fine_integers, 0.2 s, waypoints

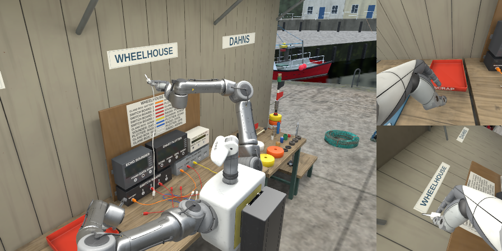R 629 -94 843, 89 40 20, 41 -91 -1, 1, tips 17 39 133, 17 63 135, 7 49 68, -11 47 60. L 490 356 252, 18 -38 -91, -90 -43 1, 16, tips 15 -28 134, 16 -74 136, 6 -47 80, -11 -43 71. Base. Camera -448 836 1168, 61 -69 -38, -76 -65 -3
62927,-9375,84281,-17625,-3729,-21559,70,1673,3896,13316,1738,6307,13461,739,4867,6813,-1070,4715,5996,48984,35612,25228,24181,-15211,5317,1612,1486,-2812,13424,1619,-7399,13558,635,-4689,7968,-1074,-4310,7121,0,0,0

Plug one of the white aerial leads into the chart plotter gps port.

62804,-9225,84945,-17561,-3773,-21593,0,2061,7534,11439,2479,2705,11369,735,4874,6815,-1069,4722,5998,48964,35646,25215,24177,-15208,5317,1581,1459,-2843,13416,1582,-7409,13522,618,-4718,7992,-1074,-4322,7087,1,0,2
